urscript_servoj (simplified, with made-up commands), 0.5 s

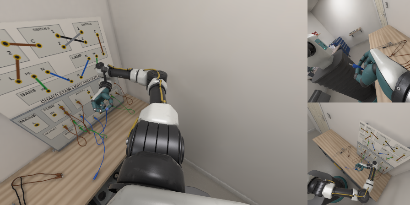R joints 4 82 84 154 -107 -16, 268 -393 380, -71 59 -38, 64 77 0, 0, tips 19 35 106, 19 55 108, 7 45 63, -10 43 56, -22 42 50. Torso joints 462. Base. Head -83 43. Camera 1 -88 750, 9 -73 -68, -99 -13 0
servoj([0.0697, 1.4305, 1.4697, 2.6834, -1.8623, -0.2765])
rq_move(254)
set_thumb([0.019, 0.035, 0.106])
set_index([0.019, 0.055, 0.108])
set_middle([0.007, 0.045, 0.063])
set_ring([-0.010, 0.043, 0.056])
set_little([-0.022, 0.042, 0.050])
set_torso([0.462])
set_base([0.000, 0.000, 0.0000])
set_head([-1.4421, 0.7448])

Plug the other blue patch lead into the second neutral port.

servoj([0.0639, 1.4383, 1.4832, 2.6885, -1.8488, -0.2752])
rq_move(255)
set_thumb([0.020, 0.043, 0.102])
set_index([0.021, 0.047, 0.103])
set_base([-0.017, -0.081, -0.0505])
